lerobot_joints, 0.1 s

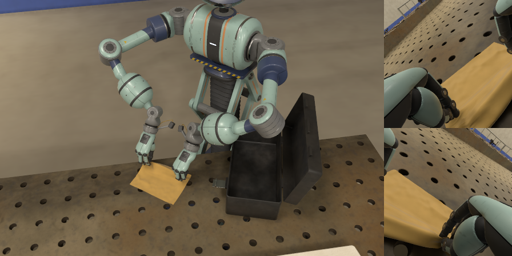R joints 88 24 -123 107 -149 60 -77, 528 -49 40, 2 1 -100, 99 14 2, 0, tips 16 44 122, 24 56 125, 4 53 123, -10 43 56. L joints 87 32 -124 114 29 -68 111, 508 114 38, 2 1 -100, -100 -6 -2, 0, tips 15 -48 122, 25 -45 123, 6 -46 124, -10 -41 60. Torso joints 466. Camera 1162 731 1212, -54 -45 -71, -61 79 -4
{"right_j1.pos": 87.7, "right_j2.pos": 23.9, "right_j3.pos": -122.6, "right_j4.pos": 106.7, "right_j5.pos": -148.9, "right_j6.pos": 59.5, "right_j7.pos": -76.8, "right_grip.pos": 0, "right_thumb_x.pos": 16.2, "right_thumb_y.pos": 44.4, "right_thumb_z.pos": 121.5, "right_index_x.pos": 23.7, "right_index_y.pos": 56.0, "right_index_z.pos": 124.7, "right_middle_x.pos": 4.2, "right_middle_y.pos": 53.3, "right_middle_z.pos": 123.4, "right_ring_x.pos": -10.2, "right_ring_y.pos": 42.9, "right_ring_z.pos": 55.9, "left_j1.pos": 87.1, "left_j2.pos": 31.5, "left_j3.pos": -123.5, "left_j4.pos": 113.9, "left_j5.pos": 28.7, "left_j6.pos": -67.9, "left_j7.pos": 111.1, "left_grip.pos": 0, "left_thumb_x.pos": 14.9, "left_thumb_y.pos": -47.6, "left_thumb_z.pos": 122.4, "left_index_x.pos": 24.8, "left_index_y.pos": -44.6, "left_index_z.pos": 123.5, "left_middle_x.pos": 5.6, "left_middle_y.pos": -46.3, "left_middle_z.pos": 124.4, "left_ring_x.pos": -9.9, "left_ring_y.pos": -40.5, "left_ring_z.pos": 60.4, "t1.pos": 466.0}

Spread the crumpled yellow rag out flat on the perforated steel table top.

{"right_j1.pos": 90.9, "right_j2.pos": 24.4, "right_j3.pos": -122.2, "right_j4.pos": 108.3, "right_j5.pos": -145.6, "right_j6.pos": 59.6, "right_j7.pos": -78.0, "right_grip.pos": 0, "right_thumb_x.pos": 18.2, "right_thumb_y.pos": 66.2, "right_thumb_z.pos": 110.5, "right_index_x.pos": 20.7, "right_index_y.pos": 43.0, "right_index_z.pos": 118.7, "right_middle_x.pos": 5.0, "right_middle_y.pos": 43.1, "right_middle_z.pos": 117.7, "right_ring_x.pos": -10.2, "right_ring_y.pos": 42.5, "right_ring_z.pos": 56.6, "left_j1.pos": 90.5, "left_j2.pos": 31.9, "left_j3.pos": -123.2, "left_j4.pos": 115.5, "left_j5.pos": 32.0, "left_j6.pos": -68.1, "left_j7.pos": 110.0, "left_grip.pos": 0, "left_thumb_x.pos": 18.7, "left_thumb_y.pos": -72.2, "left_thumb_z.pos": 109.0, "left_index_x.pos": 19.0, "left_index_y.pos": -36.0, "left_index_z.pos": 118.7, "left_middle_x.pos": 4.3, "left_middle_y.pos": -33.2, "left_middle_z.pos": 116.2, "left_ring_x.pos": -9.9, "left_ring_y.pos": -41.0, "left_ring_z.pos": 57.7, "t1.pos": 463.1}
